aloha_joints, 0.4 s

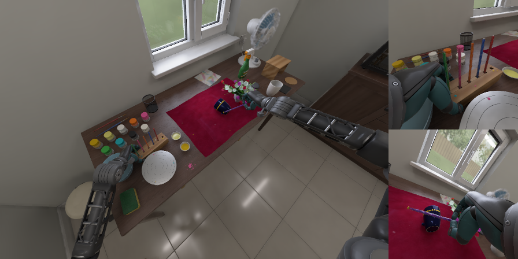R joints 56 82 -72 101 42 -22 53, 609 -458 165, 38 8 -92, 92 -5 38, 0, tips 17 36 106, 19 53 108, 7 44 69, -10 41 62. L joints 12 25 -21 105 23 -61 48, 568 158 38, 9 -45 -89, -98 -21 1, 61, tips 15 -10 124, 21 -86 125, 4 -84 125, -12 -85 122. Torso joints 313. Head -20 58. Camera 225 -23 703, 50 -18 -84, -34 -94 0
[0.203, 0.435, -0.369, 1.829, 0.399, -1.071, 0.839, 0.63, 0.015, -0.010, 0.124, 0.021, -0.086, 0.125, 0.004, -0.084, 0.125, -0.012, -0.085, 0.122, 0.975, 1.432, -1.248, 1.760, 0.736, -0.387, 0.928, 0.00, 0.017, 0.036, 0.106, 0.019, 0.053, 0.108, 0.007, 0.044, 0.069, -0.010, 0.041, 0.062, 0.313, -0.345, 1.006]

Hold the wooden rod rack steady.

[0.204, 0.434, -0.369, 1.829, 0.398, -1.071, 0.839, 0.43, 0.018, -0.047, 0.116, 0.020, -0.065, 0.124, 0.004, -0.076, 0.124, -0.012, -0.083, 0.122, 0.939, 1.408, -1.251, 1.820, 0.542, -0.125, 0.782, 0.01, 0.017, 0.038, 0.105, 0.020, 0.051, 0.107, 0.007, 0.044, 0.069, -0.010, 0.041, 0.062, 0.313, -0.342, 1.005]
